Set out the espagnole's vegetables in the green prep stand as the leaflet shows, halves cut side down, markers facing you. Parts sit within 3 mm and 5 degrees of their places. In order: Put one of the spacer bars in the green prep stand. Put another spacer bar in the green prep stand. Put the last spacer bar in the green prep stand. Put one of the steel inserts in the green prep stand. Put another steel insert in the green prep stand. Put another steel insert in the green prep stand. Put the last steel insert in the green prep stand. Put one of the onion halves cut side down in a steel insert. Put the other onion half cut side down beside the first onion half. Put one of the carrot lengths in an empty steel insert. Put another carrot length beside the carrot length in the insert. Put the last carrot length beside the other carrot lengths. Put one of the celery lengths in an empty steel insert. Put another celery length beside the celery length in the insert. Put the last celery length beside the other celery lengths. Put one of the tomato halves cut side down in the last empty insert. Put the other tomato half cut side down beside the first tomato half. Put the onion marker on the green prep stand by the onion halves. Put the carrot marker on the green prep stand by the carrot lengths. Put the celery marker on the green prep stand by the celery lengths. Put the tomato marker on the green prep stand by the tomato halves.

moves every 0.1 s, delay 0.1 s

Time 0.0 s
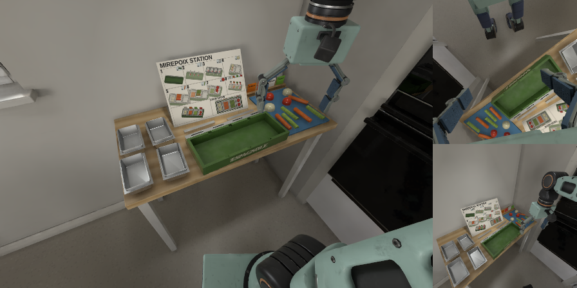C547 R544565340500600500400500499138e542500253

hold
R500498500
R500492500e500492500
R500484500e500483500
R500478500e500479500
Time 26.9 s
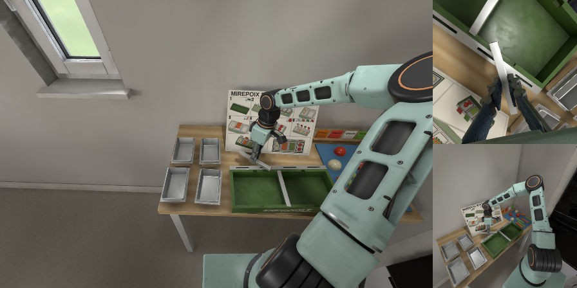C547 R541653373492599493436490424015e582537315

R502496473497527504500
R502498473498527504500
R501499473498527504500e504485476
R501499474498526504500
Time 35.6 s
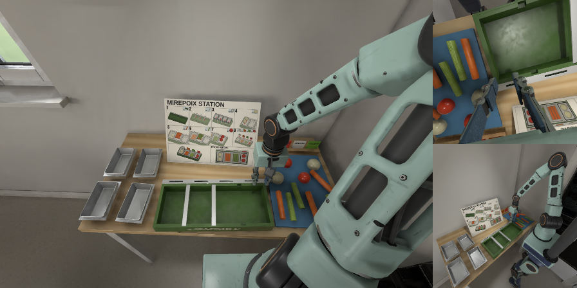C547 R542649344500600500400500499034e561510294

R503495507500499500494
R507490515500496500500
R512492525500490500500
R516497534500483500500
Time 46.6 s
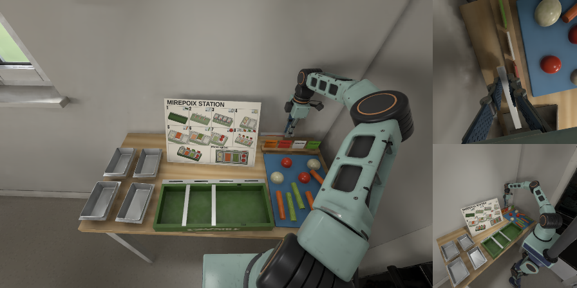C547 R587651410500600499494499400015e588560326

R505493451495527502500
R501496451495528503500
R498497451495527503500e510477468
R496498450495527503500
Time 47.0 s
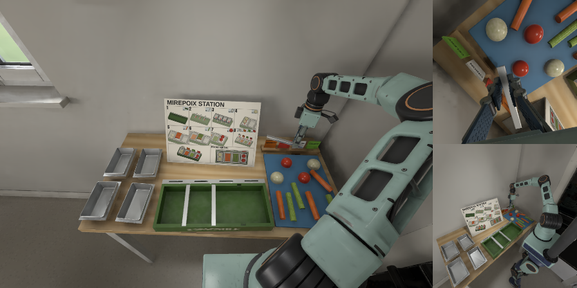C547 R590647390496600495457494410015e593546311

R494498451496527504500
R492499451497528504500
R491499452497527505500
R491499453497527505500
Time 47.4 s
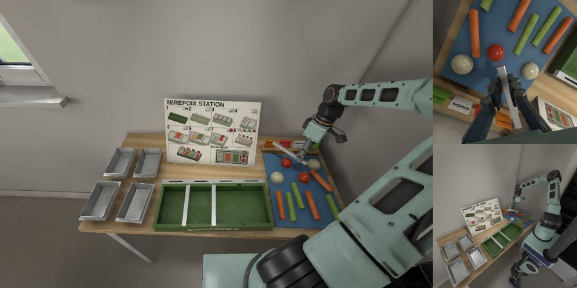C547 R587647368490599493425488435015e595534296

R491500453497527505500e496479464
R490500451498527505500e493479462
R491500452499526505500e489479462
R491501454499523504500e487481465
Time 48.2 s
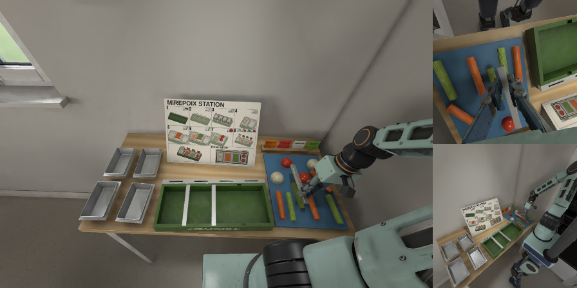C547 R580648329477597503403477497015e587517268

hold
R500500499
R500500500
hold
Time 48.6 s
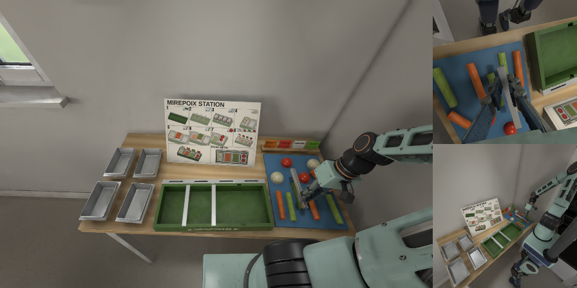C547 R579650327476597502403476498015e587517267

B499503500
B499508500
R499500500501500500500 B498513500
B497518500
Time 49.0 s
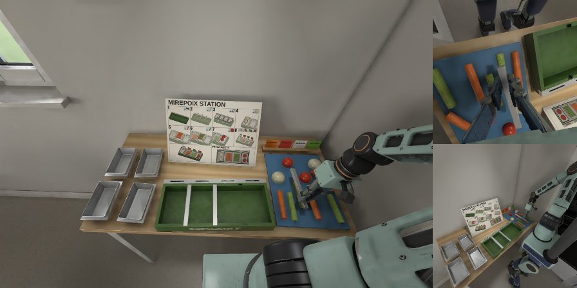C547 R579650327476597502403476498015e588517267

B496522499
B495526499
B494529499
B494532499
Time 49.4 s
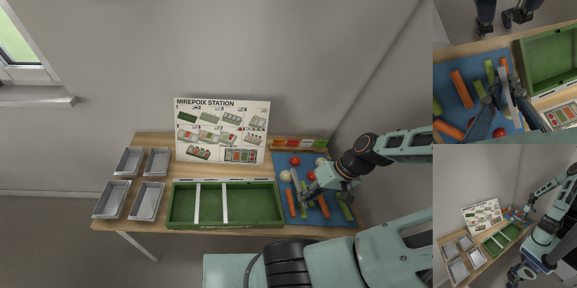C547 R579651327476597503403476498015e589517267

B494534499
B494536500
B493536500
B493535499
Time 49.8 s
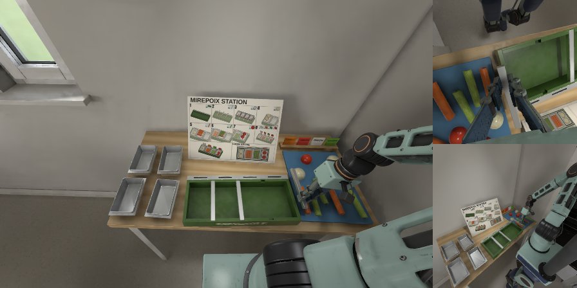C547 R579651327476597503403476498015e589517267

B494534499
B494533499
B494530499
B495527499
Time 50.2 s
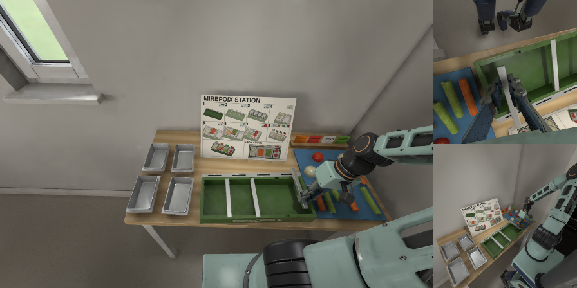C547 R579651327476597503403476498015e589517267

B496523500
B497519500
B498514500
B498509500
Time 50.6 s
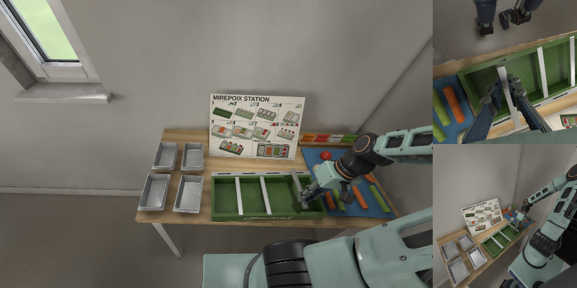C547 R579650327476597503403476498015e588517267

hold
hold
hold
hold
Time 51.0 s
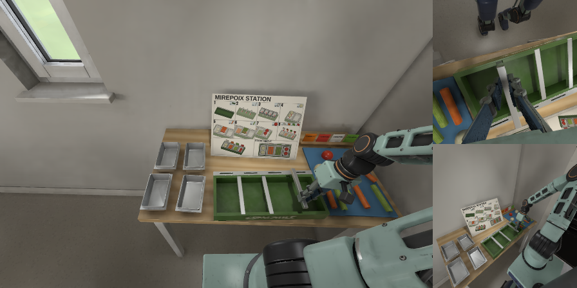C547 R579651327476597503403476498015e587517267

hold
R498507500500499500500
R496513500
R496514500
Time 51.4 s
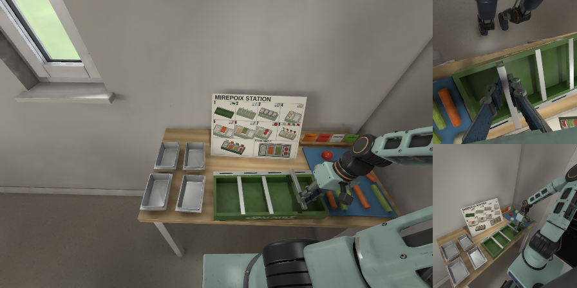C547 R579653327476597502403476497015e588518268

R498511499
R499506499
hold
R500500500
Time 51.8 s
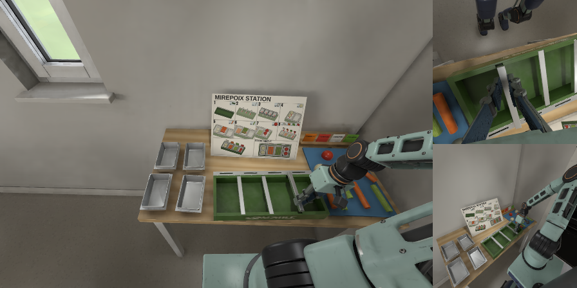C547 R578657326476597502403476497015e590520270

hold
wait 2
R500501501
R500503501499500500500
R500505501
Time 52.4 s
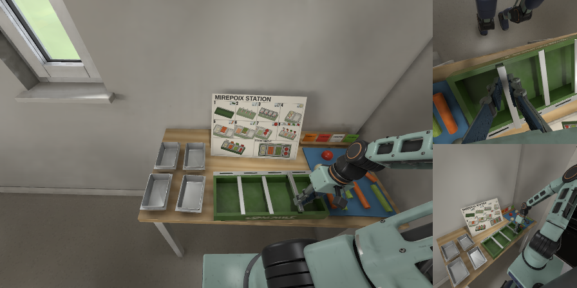C547 R578657327476597502403476497015e590520271

R501505500
R501504499
R500502498
R500501497499499500500
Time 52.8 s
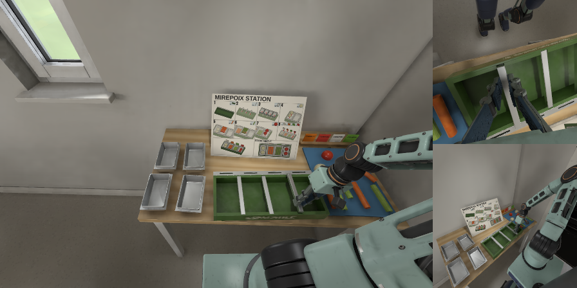C547 R578659327476597502403476498015e592522272

R500500498498499500500
R500501500498500499500
R501501501498500498500
R501501500499500496500
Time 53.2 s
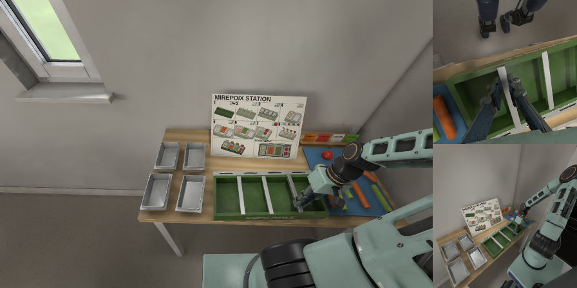C547 R578660326477597499403477498015e591522274

R500502500500500490500
R499504500501500487500
R499504500500499488500
R499505500500499491500
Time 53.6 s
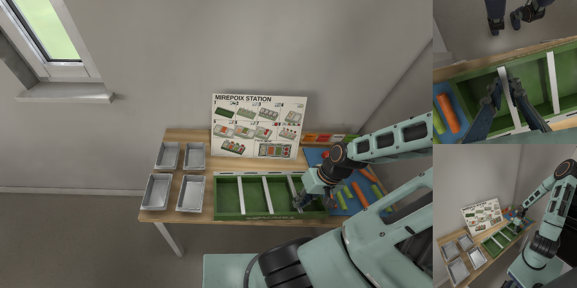C547 R578661326494600499400494498015e580516283

R499504500500500493500
R500502499500500496500
R500501499
hold
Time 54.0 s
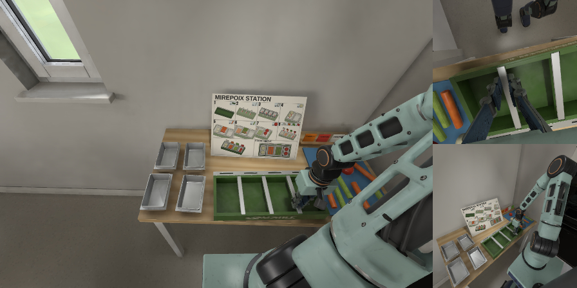C547 R577662326500600500400500498015e575514287

hold
R500501500499500500519
hold
hold
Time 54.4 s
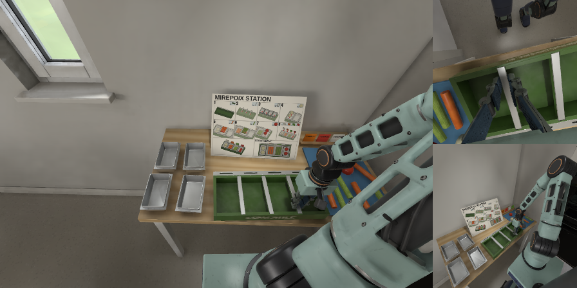C547 R577662326500600499400500498027e575514287

hold
hold
hold
R500495500
R500487500
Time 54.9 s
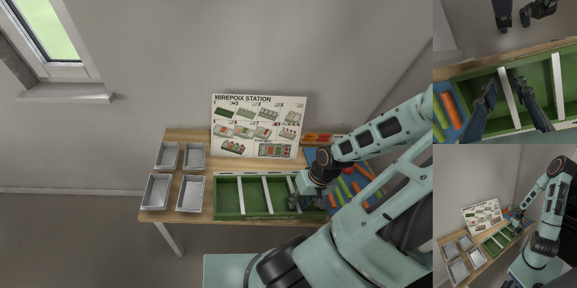C547 R577662326500600499400500498034e575514287

R493483500500500500540
R480485502500500500540
R466489505500500500540e482491500
R453494506500500500540
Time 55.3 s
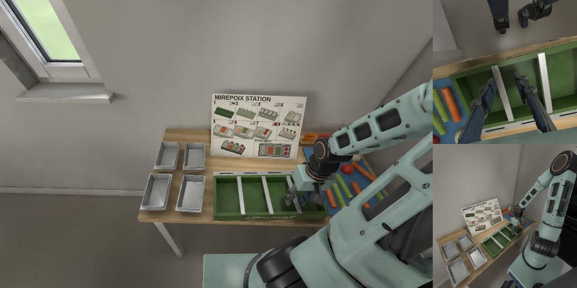C547 R571655327500600499400500498048e570510284

R445498507500500500540
R442499507500501501538
R442499507
R442499507
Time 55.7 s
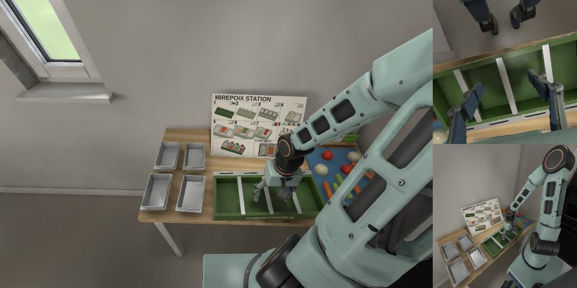C547 R547654330501600499400501499103e559508289

R441500507e479503519
R441500508500500501500e480505520
R442500508e479506521
R441500508500501501500e477507521
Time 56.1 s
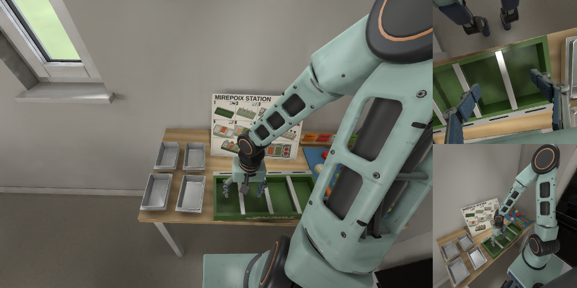C547 R521654333501600500400501499106e548508297

R441500508e476508521
R442499508e475509520
R442499507500500501500e474511520
R442499507e473513520
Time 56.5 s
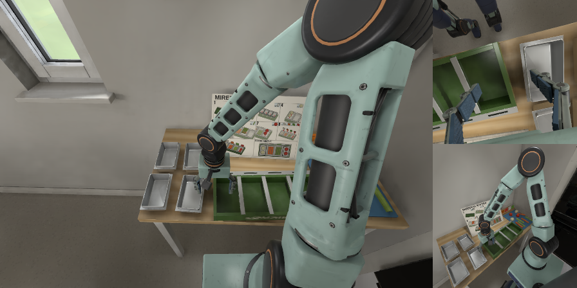C547 R494653337501600500400501500106e536511306

R442499508500501501500e472514519
R442500508e471515518
R441500508e470517516
R442499508e469518515
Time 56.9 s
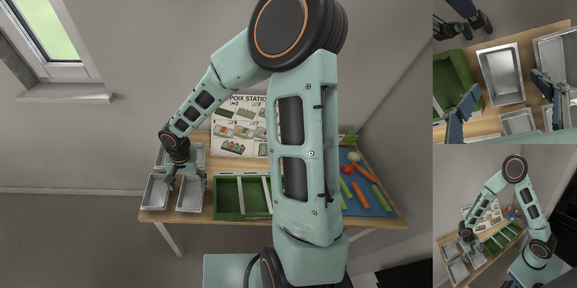C547 R468653340501600499400501501106e523518314

R445499507e469518513
R450500506501501500500e471518510
R459500505
R471499504
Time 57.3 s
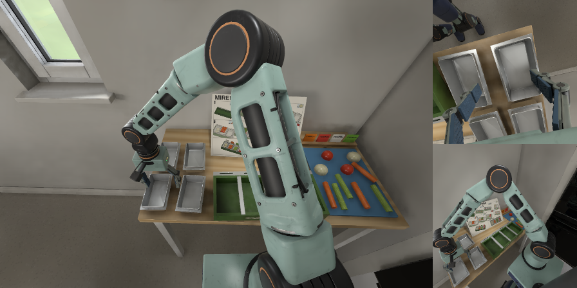C547 R445653342501600499400501502106e509526320

R485499503
R495500501
hold
hold
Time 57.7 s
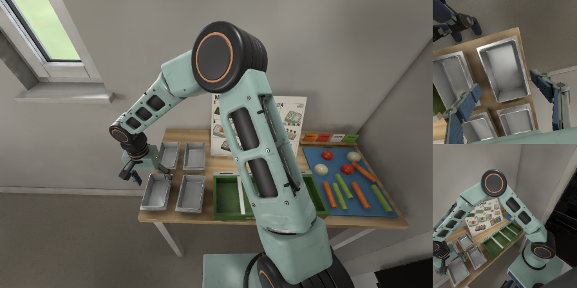C547 R439652343501600500400501502106e504529322

R500500500
R499504499500499501495
R499511498
R499517498500498500500
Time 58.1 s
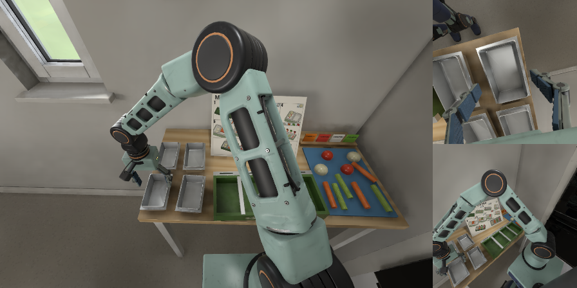C547 R439654343500600500400500501104e504530322

R499519498
R499518499
R500514500
R500508500
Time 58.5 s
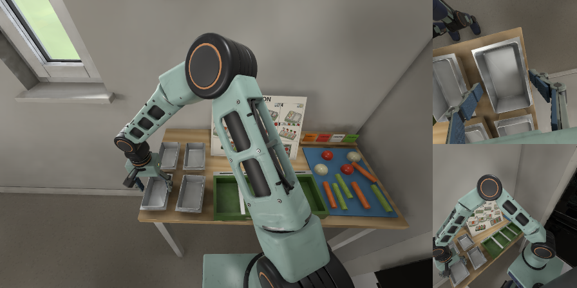C547 R438662342500600500400500500101e501534324

R500504500
hold
hold
R500500500500500501477
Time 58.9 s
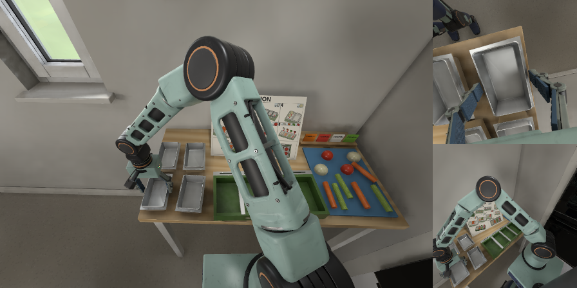C547 R438663342500600500400500500101e500535324

hold
hold
hold
hold
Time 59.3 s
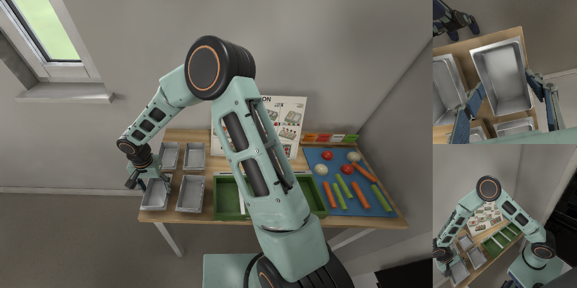C547 R438663342499600500400499500086e501534324

hold
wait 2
R500490500
R502479500
R511469499
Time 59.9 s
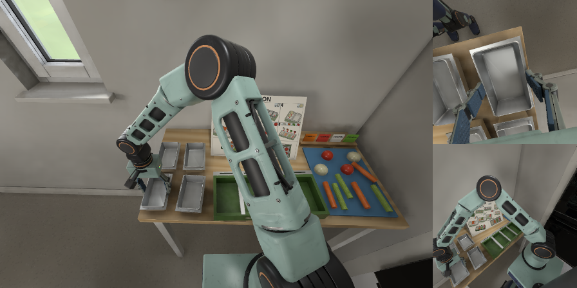C547 R438660342499600500400499500085e502532323

R520463499e526476487
R534465498500499499500e533473485
R546474496
R553483495
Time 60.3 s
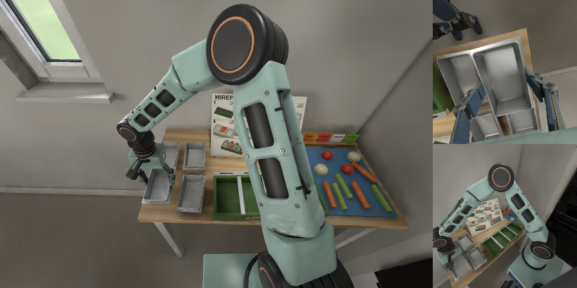C547 R447647342499600500400499499085e512523318

R555491495
R557496496
R557499496
R557500495e529488479
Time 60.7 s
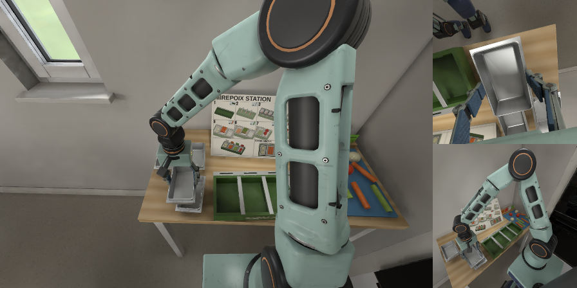C547 R471643340499600500400499499085e527513308

R556499495
R556500496
R553501495499499500500
R543505496
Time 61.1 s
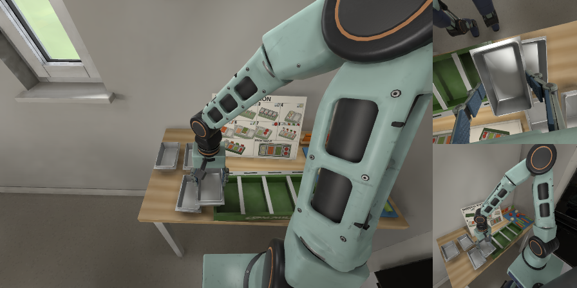C547 R499643338499600500400499498085e541506295

R532509497500500499500
R517513498
R506513500
R501508500
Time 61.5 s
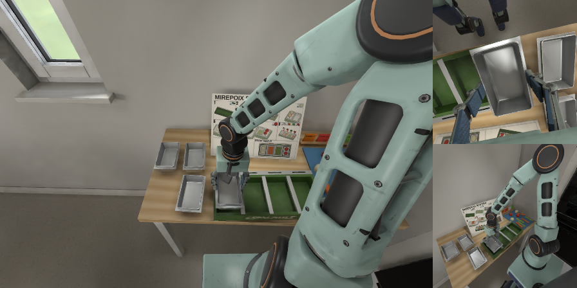C547 R511647337499600500400499498085e543507295

hold
hold
hold
R498504502
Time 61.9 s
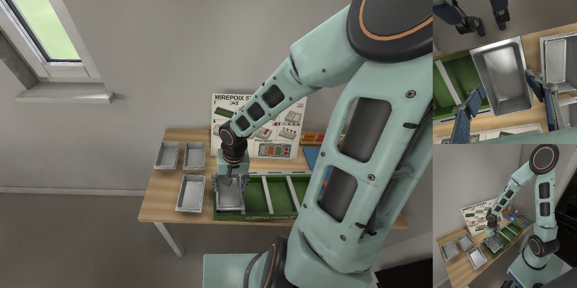C547 R511649337500600500400500498085e543507297

R496510502499500500500
R497516501
R499520500
R500518499
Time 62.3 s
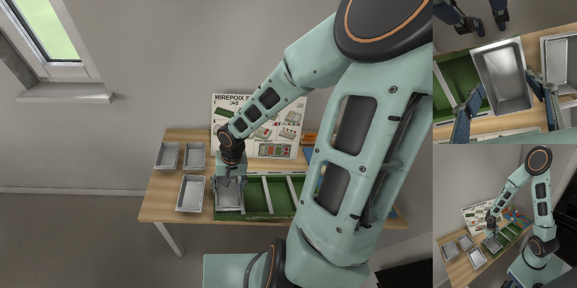C547 R510653337500600499400500498085e543510302

R500513500e499507513
R500506500
hold
hold
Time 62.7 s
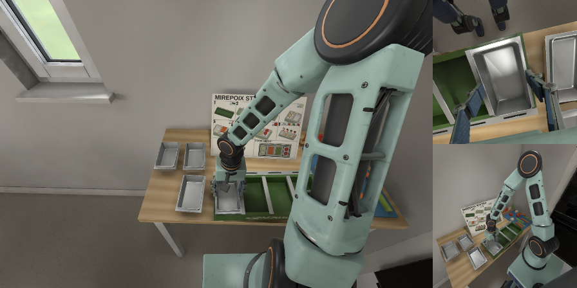C547 R510660337500600499400500498085e542513308

hold
R500500499500500500510
R500500499500500500504
hold
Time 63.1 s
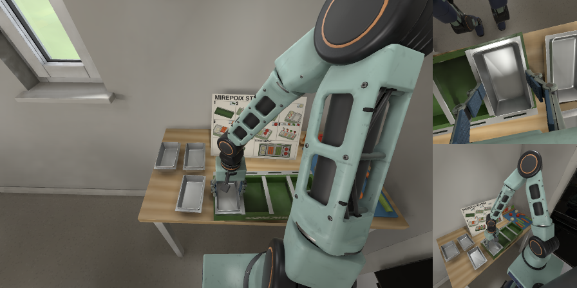C547 R510660337500600499400500498086e541513308

hold
R500499500
R500491500
R498482500500500500516
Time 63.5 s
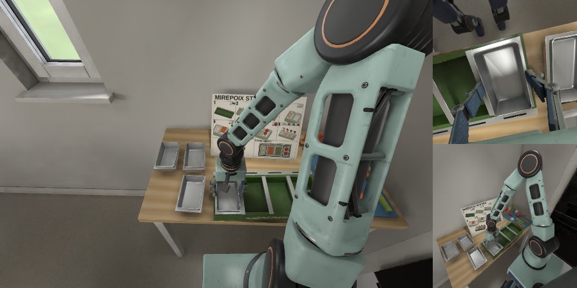C547 R510659337500600499400500498090e542513308

R487482502500501500500
R473488503500502500500
R456494505500503500500
R446499506500504500500
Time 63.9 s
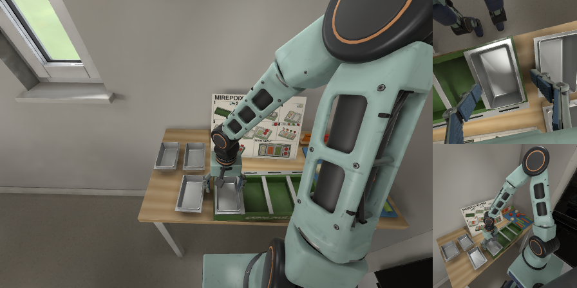C547 R504653338500600499400500499105e540510304

R444503506500505500500e472512521
R448503505500504500500e474513519
R462502504501503500500e480510512
R476501503e487506506
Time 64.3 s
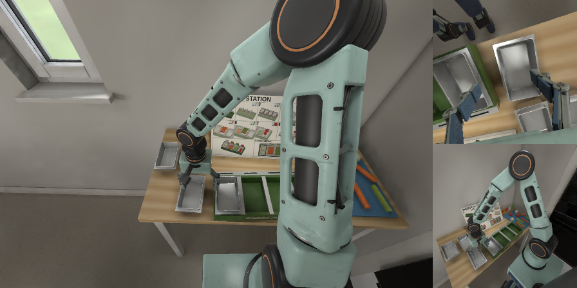C547 R478653340501600499400501506106e526516313

R489501501
hold
R500500500
hold
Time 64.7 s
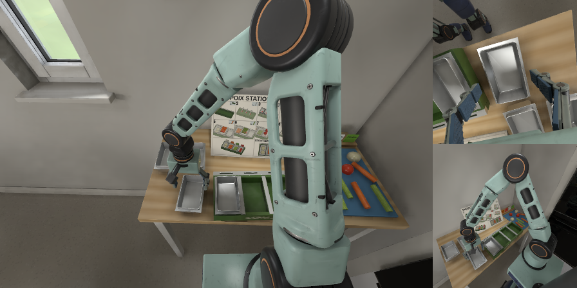C547 R474653341501600500400501507106e524517313

R500501500500500501495
R499507500
R499514500
R499518501
